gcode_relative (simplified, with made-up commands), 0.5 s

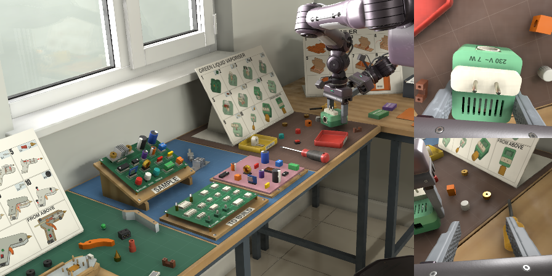R 532 -181 817, 40 79 -47, 89 -45 0, 59. L 454 -68 776, -1 0 -100, 98 -22 -1, 66. Base. Camera -827 1508 1478, 75 -56 -36, -62 -78 -6

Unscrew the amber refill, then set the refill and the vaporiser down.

T1 G91 G1 X-78.8 Y54.2 Z-10.3 A0.9 B-0.5 C12.0 S84.4
T2 G91 G1 X-0.5 Y0.2 Z-14.9 A0.1 B0.2 C0.0 S83.5
